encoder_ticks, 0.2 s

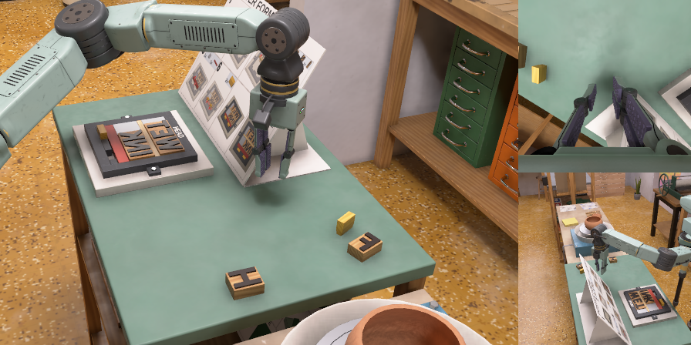R joints -38 110 82 88 70 98 88, 753 -87 90, -1 0 -100, -63 78 0, 27. Torso joints 568. Base. Camera 253 -916 713, 41 73 -55, 88 -47 4
1621,3299,2983,3047,2842,3165,3046,27,568,0,0,2048

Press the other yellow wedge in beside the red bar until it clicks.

1728,3291,3008,2937,2869,3173,3130,27,568,0,0,2048
